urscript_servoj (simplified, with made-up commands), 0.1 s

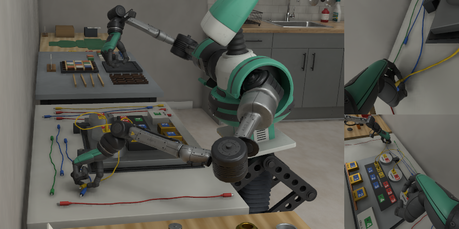R joints 83 86 -47 98 119 -99 -8, 396 -372 263, -40 15 -90, 76 61 -24, 11, tips 17 28 106, 18 65 107, 7 44 74, -10 41 66, -22 39 59. L joints 58 48 -56 103 42 -62 12, 588 179 8, 15 21 -97, -84 55 -1, 1, tips 18 -36 106, 18 -59 107, 6 -45 64, -10 -42 56, -22 -41 51. Torso joints 196. Base. Camera 705 1623 680, -24 -93 -29, -97 24 4
right: servoj([1.4528, 1.5002, -0.8232, 1.7154, 2.0842, -1.7314, -0.1477])
right: rq_move(225)
right: set_thumb([0.017, 0.028, 0.106])
right: set_index([0.018, 0.065, 0.107])
right: set_middle([0.007, 0.044, 0.074])
right: set_ring([-0.010, 0.041, 0.066])
right: set_little([-0.022, 0.039, 0.059])
left: servoj([1.0126, 0.8369, -0.9702, 1.8039, 0.7256, -1.0859, 0.2057])
left: rq_move(253)
left: set_thumb([0.018, -0.036, 0.106])
left: set_index([0.018, -0.059, 0.107])
left: set_middle([0.006, -0.045, 0.064])
left: set_ring([-0.010, -0.042, 0.056])
left: set_little([-0.022, -0.041, 0.051])
set_torso([0.196])
set_base([0.000, 0.000, 0.0000])

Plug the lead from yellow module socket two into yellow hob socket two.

right: servoj([1.4528, 1.5008, -0.8231, 1.7166, 2.0841, -1.7310, -0.1475])
right: set_index([0.017, 0.066, 0.107])
right: set_little([-0.021, 0.039, 0.059])
left: servoj([0.9912, 0.8425, -0.9738, 1.8180, 0.7003, -1.0875, 0.2382])
left: rq_move(255)
left: set_thumb([0.019, -0.044, 0.102])
left: set_index([0.019, -0.053, 0.104])
left: set_middle([0.006, -0.045, 0.063])
left: set_ring([-0.010, -0.043, 0.056])
left: set_little([-0.021, -0.041, 0.051])
set_base([0.000, 0.000, -0.0002])
